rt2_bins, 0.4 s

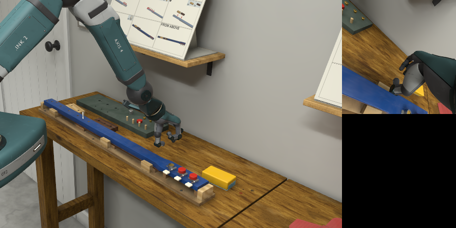R 422 423 944, 7 -3 -100, 59 80 2, 17, tips 17 25 107, 17 69 108, 6 43 75. Base. Camera 692 -701 1547, -21 89 -39, 97 25 5

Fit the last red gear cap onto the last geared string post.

0 91 185 117 122 119 169 210 128 128 128 128 128 128 128 128 128 128 128 128
